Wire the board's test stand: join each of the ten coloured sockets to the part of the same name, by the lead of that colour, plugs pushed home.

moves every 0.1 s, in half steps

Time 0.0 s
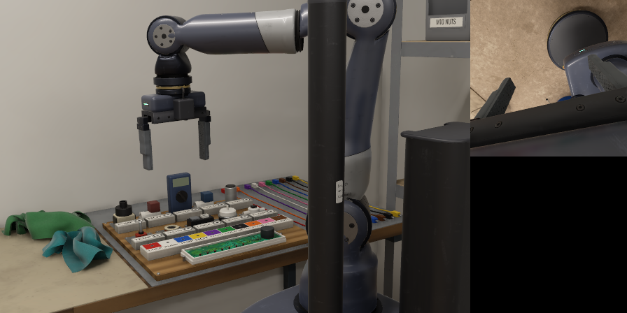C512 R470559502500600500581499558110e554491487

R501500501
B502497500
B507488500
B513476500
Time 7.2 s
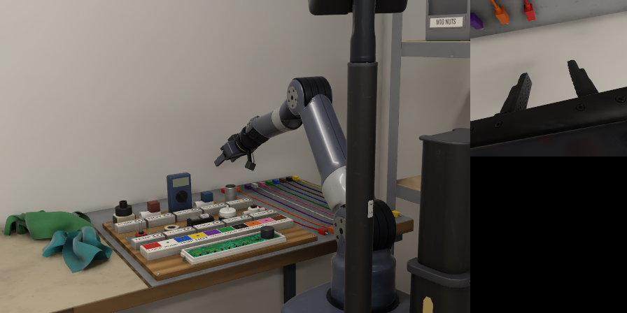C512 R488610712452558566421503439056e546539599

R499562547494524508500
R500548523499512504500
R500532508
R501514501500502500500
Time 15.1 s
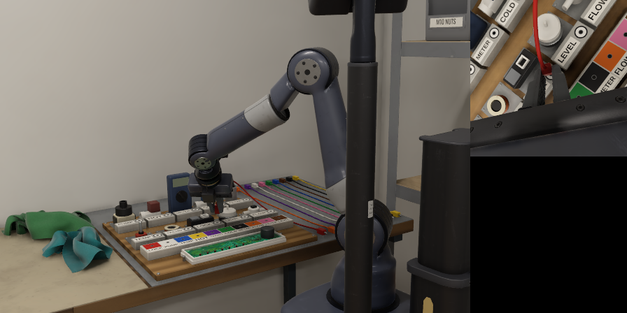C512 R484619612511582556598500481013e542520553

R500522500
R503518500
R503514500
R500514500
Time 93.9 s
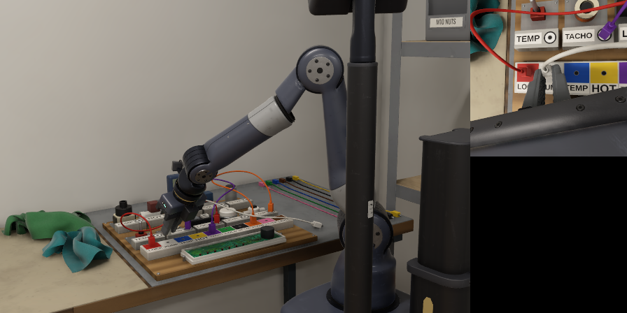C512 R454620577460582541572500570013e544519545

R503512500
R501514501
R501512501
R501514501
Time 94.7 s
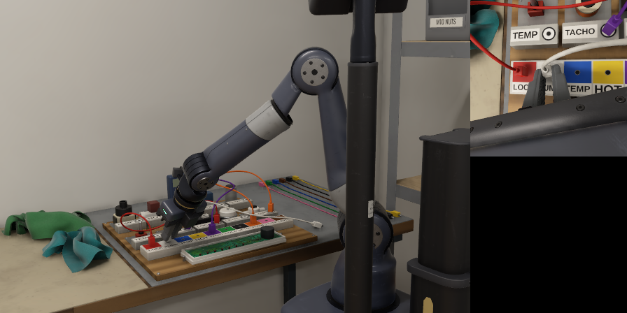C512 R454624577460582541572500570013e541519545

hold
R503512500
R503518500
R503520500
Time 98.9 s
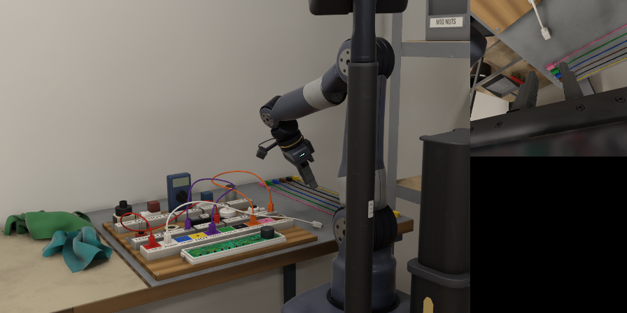C512 R551606618543589515474496596034e567515545

R530592516499486482500
R518580510500490489500
R508556506500494494500
R504534501
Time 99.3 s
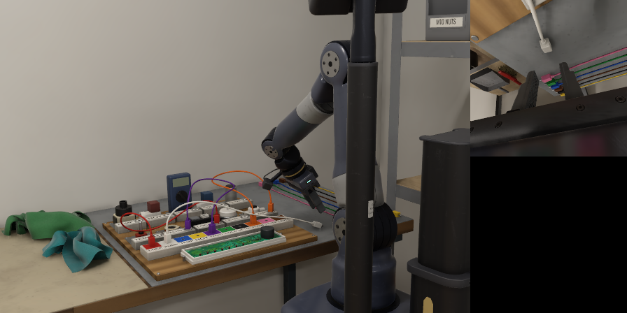C512 R555623620550585518466500594034e560517555

R500514500
R500504500
hold
hold
R499514504501500499491
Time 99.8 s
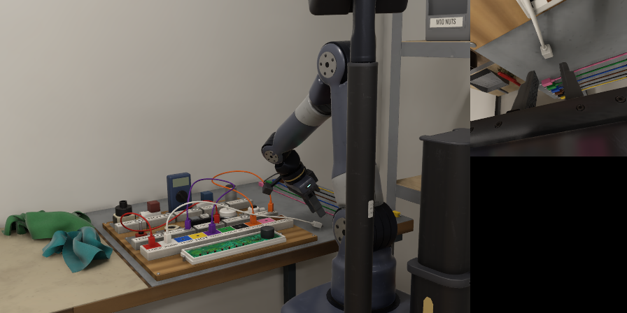C512 R555625620550585518466500594034e559517557

R499526507501500496500
R499530507
R500526503
R501520499
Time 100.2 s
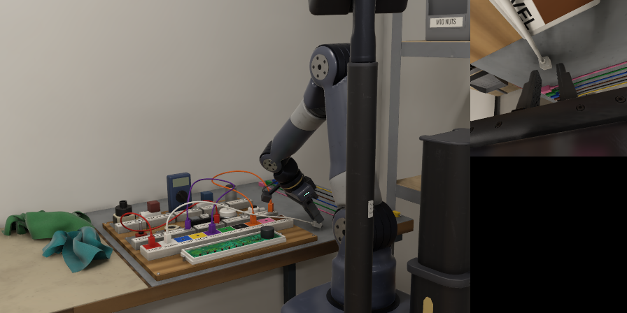C512 R555630621552584518466500594025e556518562

R501514499
R500508500
R500504500
hold
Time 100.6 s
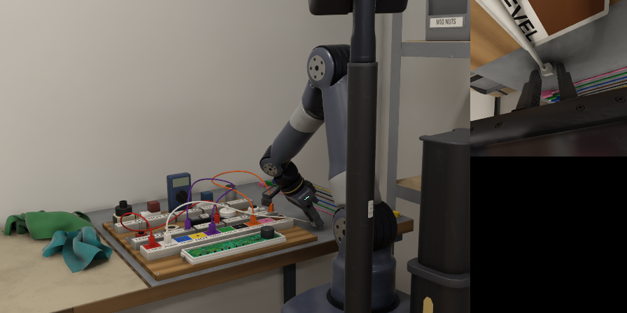C512 R555633621552584518466500594025e555519563

hold
R501500501500500500475
hold
hold
hold
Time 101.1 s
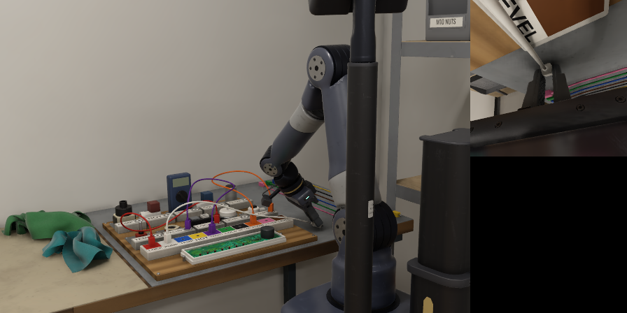C512 R555633621552584518466500594013e555519564

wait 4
R500500497
hold
hold
hold
R501480499
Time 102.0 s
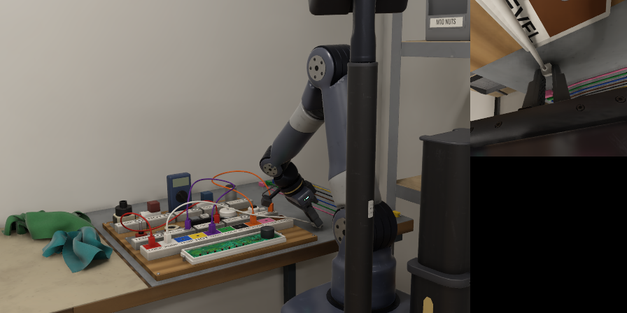C512 R555633621552584519466500594013e555519564

R501456499
R501426499500502506500
R501404499500504508500
R501394499500508514500
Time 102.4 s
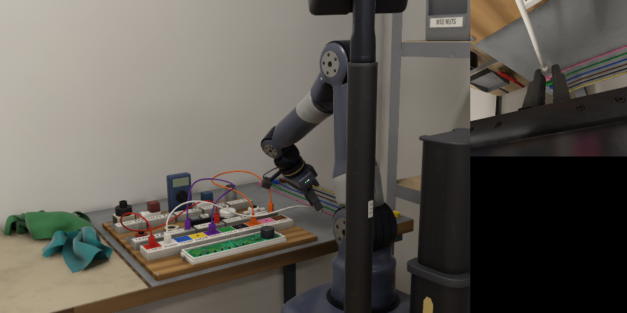C512 R555618621549585518467499594013e562516553

R496394499500508517500
R479396499500510520500
R458402500500510520500
R432420500499512521500
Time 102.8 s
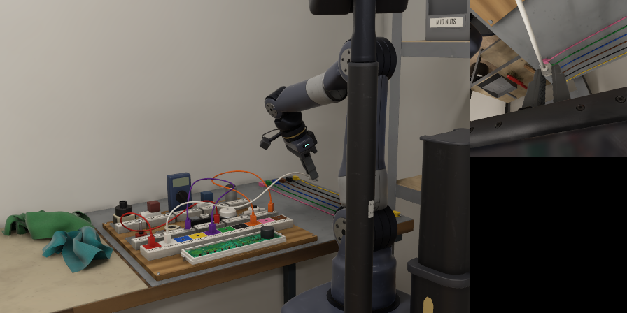C512 R550596621537591515475494597013e569515542

R415440500500512523500
R402456502499512524500
R397468502500512525500
R391478502499514527500
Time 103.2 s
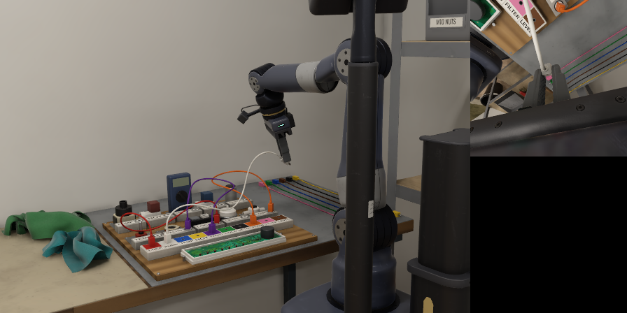C512 R530585621523597512485491598013e566515545

R390484500500514528500
R388490502500514528500
R391494502500514528500
R391494502500514528500
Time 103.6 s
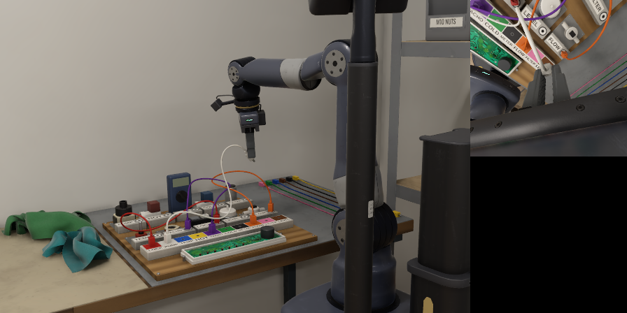C512 R506583621504599511498489599013e560516551

R393494503500514528500
R391498502501514530500
R388500502501514530500
R390502500500514528500
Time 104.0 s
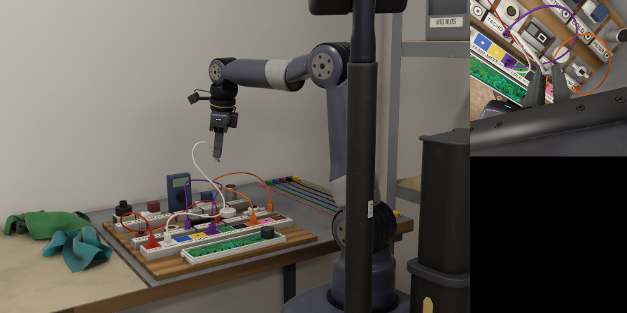C512 R485582621487599512508489599013e553518556

R388506502500514528500
R391512502500512528500
R390518503501512527500
R393528503500512525500
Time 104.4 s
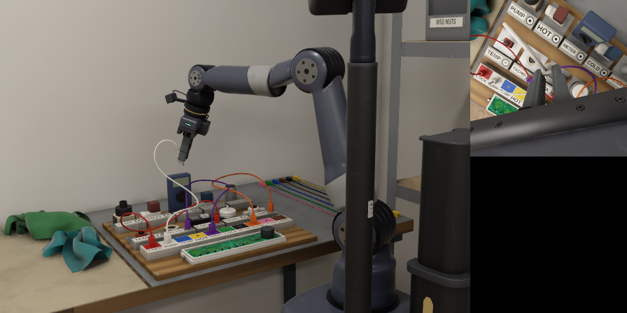C512 R458584621468594514521493597013e544521561

R394538502500512525500
R407552503500512523500
R415566503501512521500
R434582501501510521500
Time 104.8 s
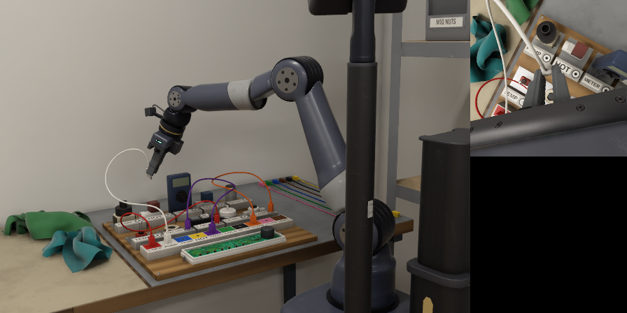C512 R439593621456588517530497595013e534526565

R452594500501508518500
R473596501501506513500
R489584500501504507500
R500558500
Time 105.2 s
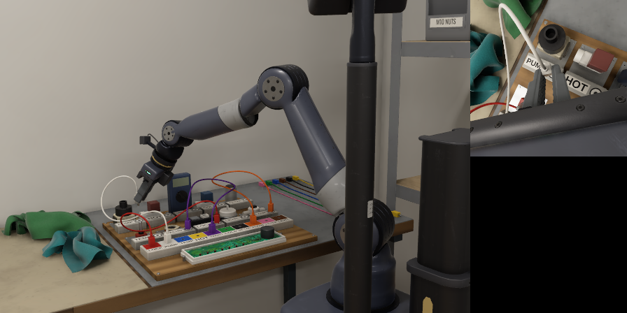C512 R429614621447582520535500594013e527530568

R503536500
R504516501
hold
hold
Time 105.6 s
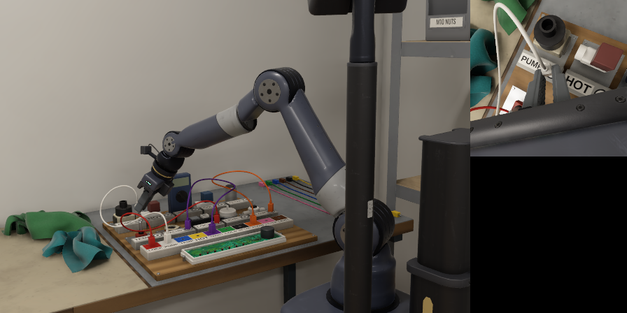C512 R429620621447582521535500594013e525531569

hold
R503498500499500501500
R503500500
R503510500
R500522500501500501500
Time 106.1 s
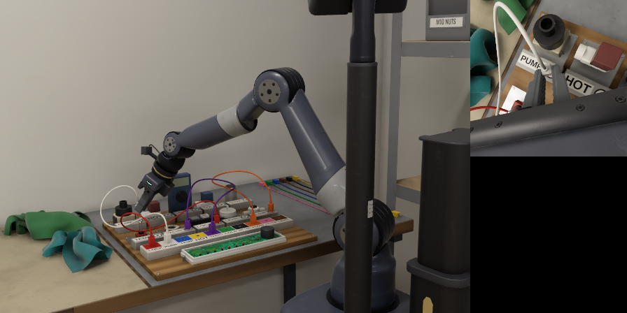C512 R430620621446582520535500594013e525531569

R500520500
R503514500
R503514500
R503516500
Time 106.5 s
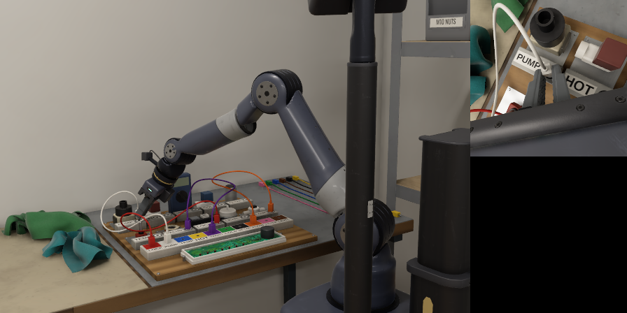C512 R429624622446581521535500594013e524532570

hold
hold
R501510499499500499500
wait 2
R501514499
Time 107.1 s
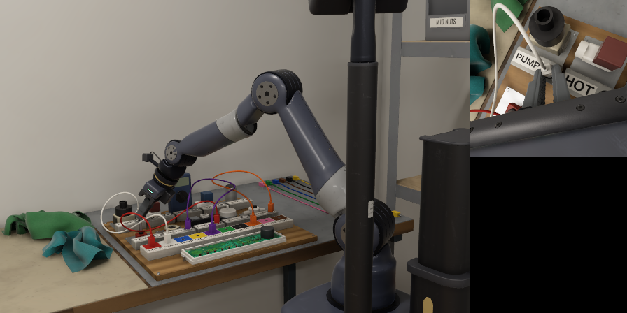C512 R429625622445581521535500594013e524533570

R503520500
R503524500
R501522499
hold
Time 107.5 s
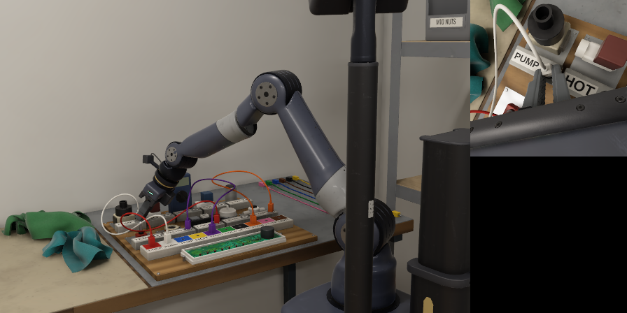C512 R429626622444580521535500594013e523533571

hold
R501512499
R501502499499500496510
R503500500
hold
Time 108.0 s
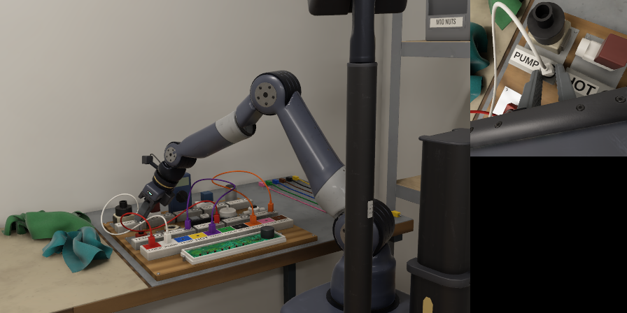C512 R429626622446581521535500594023e523533570

hold
hold
hold
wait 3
R503496500
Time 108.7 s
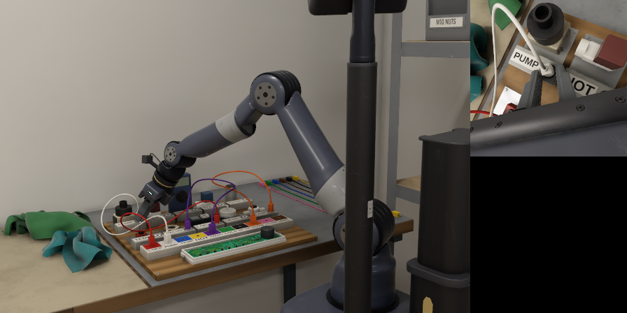C512 R429626622446582521535500593023e523533571

hold
hold
hold
R513484496
R523462491
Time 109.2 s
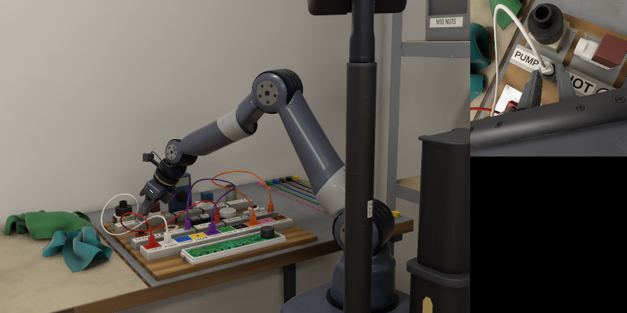C512 R431623621446582521536500593023e524532570

R524432490500502500500
R524410490500504500500
R527396493500506500500
R535400499499508499511
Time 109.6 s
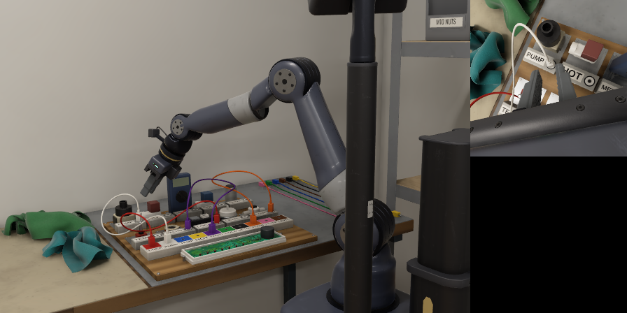C512 R436604620447582523539500592023e533525564

R561422501497510497500
R588450500497510494500
R605470500496512493500
R610484500496512493500
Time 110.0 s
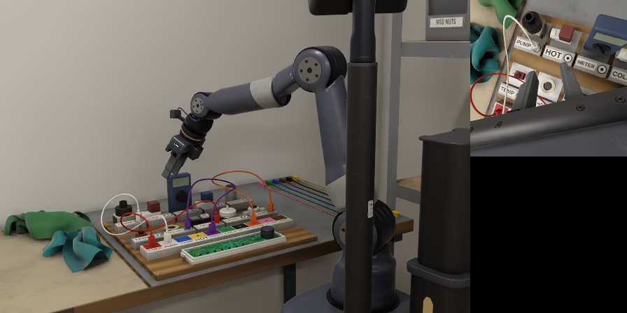C512 R452595620451584524545500589034e547519558

R612494501496512490500
R609500501493512487500
R610502503490514484500
R610500503490514482500
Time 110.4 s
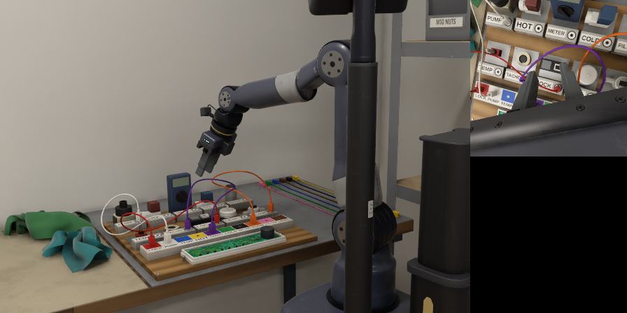C512 R478594620462589524554500584034e559516551

R612500501489514480500
R607500500484514479500
R609500501482514476500
R610500503480514475500
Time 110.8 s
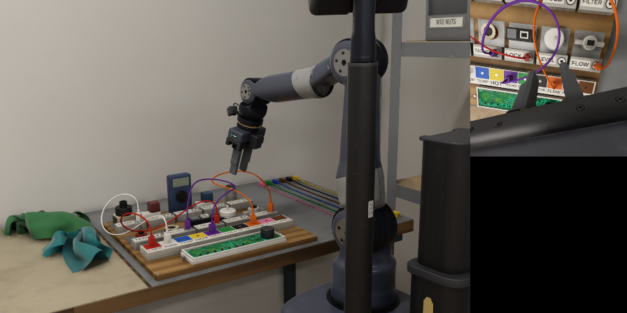C512 R502593620479596516563501578034e565515546

R609500501479512473500
R609500501477514472500
R612502504473514470500
R610502503472514469500
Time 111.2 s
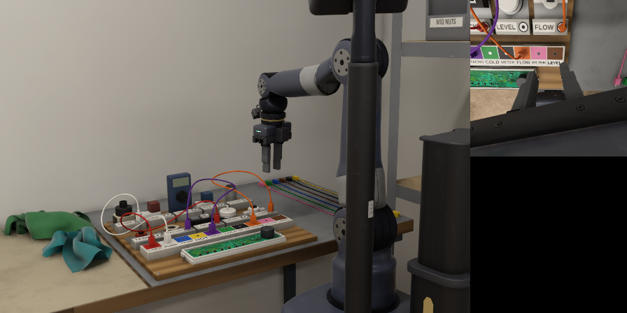C512 R523593621497600502569500572034e566515547

R609504504469514469500
R607508503467512470500
R606512504466512469500
R607516503465512468500
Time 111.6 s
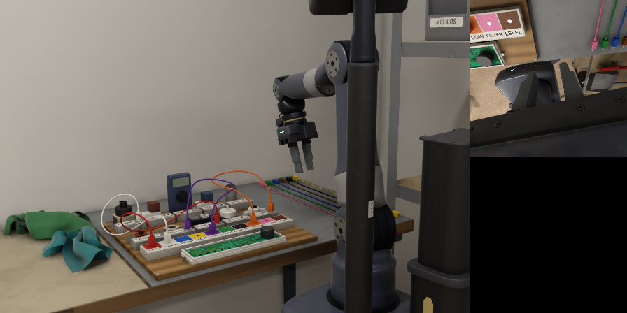C512 R549595621520595475577500564034e564516556

R606526504463512469500
R603534504463512472500
R598544504463510472500
R591554506465508473500
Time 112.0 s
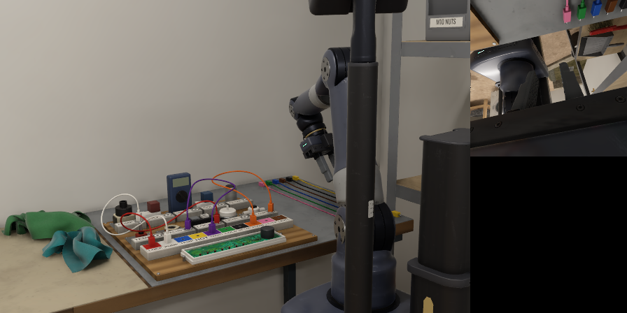C512 R570603621535578449582500557034e563521572

R578570504465508476500
R564582504467508479500
R542582503475506483500
R524572501483504489500
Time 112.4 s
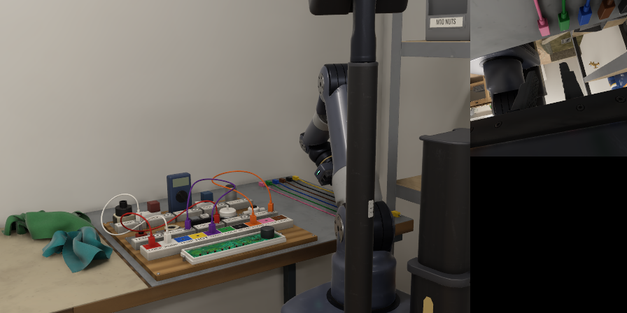C512 R582620622541560431585501552034e564531593

R511554500492502494500
R506534500497500497500
R501514499
hold
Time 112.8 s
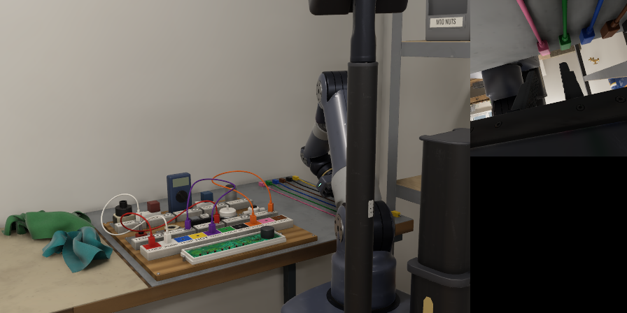C512 R583626622542557429586500552034e564536599

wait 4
R499500499
hold
hold
hold
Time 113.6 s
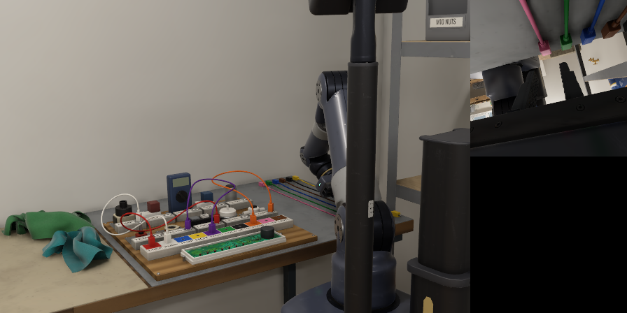C512 R583626622542557430586500552034e564536599

R503514500500504500488
R504526501500508500500
R504528501
R501524499
